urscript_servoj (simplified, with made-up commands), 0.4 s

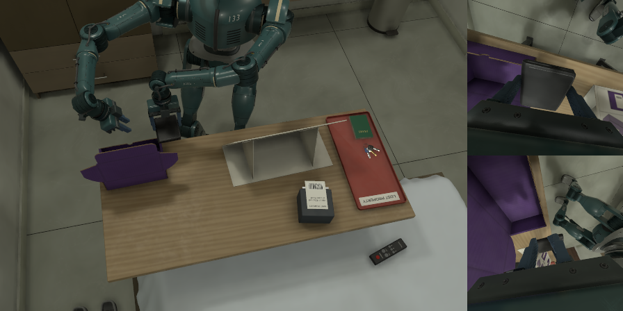R joints 91 41 -87 60 118 -99 -92, 530 -247 1009, -27 42 -87, -89 -44 7, 30. L joints 97 -12 -103 71 90 -82 109, 453 -124 944, 18 9 -98, -44 90 0, 87. Torso joints 394. Base. Camera 1305 258 2283, -50 -7 -86, -20 98 4
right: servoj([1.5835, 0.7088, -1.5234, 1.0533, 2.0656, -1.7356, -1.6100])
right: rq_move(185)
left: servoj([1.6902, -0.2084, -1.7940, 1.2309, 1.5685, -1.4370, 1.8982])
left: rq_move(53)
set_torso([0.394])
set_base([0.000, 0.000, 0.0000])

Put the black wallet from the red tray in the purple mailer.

right: servoj([1.5839, 0.7081, -1.5236, 1.0543, 2.0655, -1.7354, -1.6081])
left: servoj([1.6910, -0.2061, -1.7937, 1.2346, 1.5680, -1.4365, 1.8996])
left: rq_move(76)
set_base([0.038, -0.063, -0.0154])
